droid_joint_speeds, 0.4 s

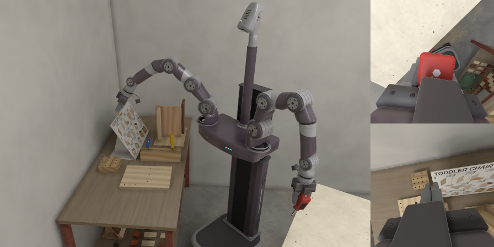R joints 55 36 4 84 12 26 -19, 411 -651 1139, 36 -36 -86, -71 -71 0, 6. L joints 84 12 47 107 1 14 -35, 89 476 954, 0 1 -100, 77 -64 0, 46. Torso joints 801. Base. Camera 1192 935 1908, -58 -68 -45, -76 65 0

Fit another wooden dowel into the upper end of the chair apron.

[0.50, -0.38, 0.20, 0.40, 0.58, -0.10, -0.91, 1.00, 0.00, 0.00, 0.00, 0.00, 0.00, 0.00, 0.00, 0.62, 0.000, 0.000, 0.000, 0.000]
